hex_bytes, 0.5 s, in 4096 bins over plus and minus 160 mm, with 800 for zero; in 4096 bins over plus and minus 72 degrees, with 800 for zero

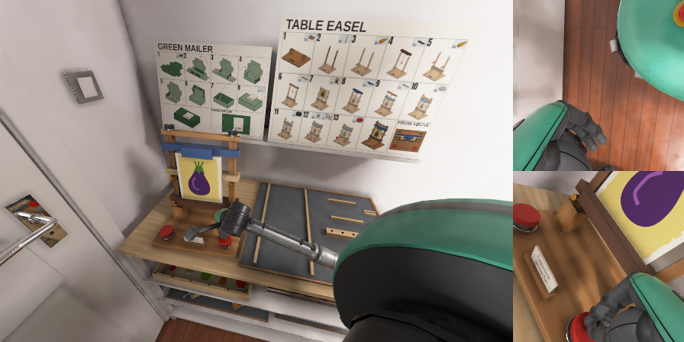R -84 510 350, 1 100 1, -39 0 92, 0, tips 15 43 124, 23 50 125, 6 49 124, -10 40 64, -21 39 58. L -273 961 -326, 27 72 -65, 50 -67 -54, 25, tips 15 -27 124, 21 -67 126, 4 -66 125, -12 -68 122, -27 -70 109. Base. Head -36 31. Camera 1360, 3 57 82, 100 -5 0

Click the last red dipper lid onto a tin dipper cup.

801801821800800800FFF7E370985E82587A82B80987A83D8017FF7D98088077DE800800800800800800BCD800800800800800800800800800800800800800800800800800800800800
